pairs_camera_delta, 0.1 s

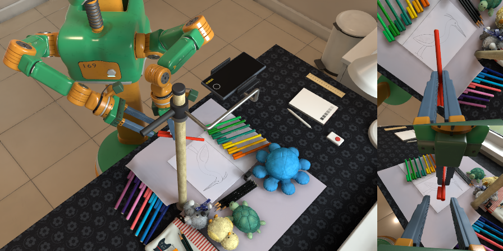R -116 5 1114, 81 40 43, -1 74 -67, 38. L -40 26 1126, 18 69 70, -1 71 -70, 8. Camera 1810, 0 -60 -80

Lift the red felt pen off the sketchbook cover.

R: position x=+3 y=+2 z=+1 rotation rx=+0.2 ry=+0.9 rz=+0.5 | L: position x=-7 y=-2 z=-1 rotation rx=+0.1 ry=-0.1 rz=+0.9 grip=-8
